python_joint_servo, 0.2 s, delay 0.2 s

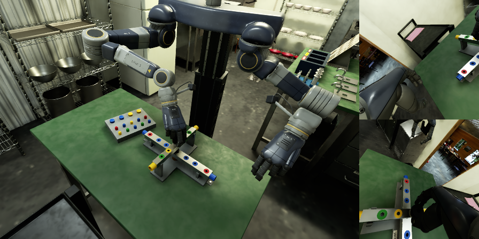R joints 19 90 -104 109 56 -51 54, 396 66 979, 0 1 -100, 63 77 0, 32, tips 15 23 124, 24 69 126, 6 71 126, -10 43 55, -22 42 50. L joints 87 68 -67 104 80 -80 -11, 442 378 1058, 0 -1 -100, -94 35 -1, 37, tips 15 -21 125, 23 -72 125, 6 -73 125, -10 -40 66, -21 -39 59. Torso joints 626. Base. Camera 881 301 1527, -69 -33 -64, -48 88 6
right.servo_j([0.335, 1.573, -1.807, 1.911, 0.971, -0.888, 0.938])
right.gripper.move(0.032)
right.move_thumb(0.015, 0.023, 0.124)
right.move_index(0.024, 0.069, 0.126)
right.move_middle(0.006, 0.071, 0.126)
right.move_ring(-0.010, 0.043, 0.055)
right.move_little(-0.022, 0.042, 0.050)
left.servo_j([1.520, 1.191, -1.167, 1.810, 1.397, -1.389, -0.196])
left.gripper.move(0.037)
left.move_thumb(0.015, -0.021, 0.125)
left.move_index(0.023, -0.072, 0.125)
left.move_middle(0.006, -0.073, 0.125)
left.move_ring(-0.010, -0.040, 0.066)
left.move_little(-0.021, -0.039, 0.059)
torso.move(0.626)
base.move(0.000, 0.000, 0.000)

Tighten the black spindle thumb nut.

right.servo_j([0.373, 1.630, -1.843, 1.836, 1.297, -0.681, 0.419])
right.gripper.move(0.042)
right.move_thumb(0.014, 0.018, 0.124)
right.move_index(0.025, 0.076, 0.125)
right.move_middle(0.006, 0.076, 0.125)
right.move_ring(-0.010, 0.042, 0.057)
right.move_little(-0.021, 0.041, 0.051)
left.servo_j([1.519, 1.193, -1.165, 1.809, 1.398, -1.390, -0.195])
left.move_thumb(0.015, -0.020, 0.124)
left.move_ring(-0.010, -0.040, 0.065)
left.move_little(-0.021, -0.039, 0.060)
torso.move(0.625)
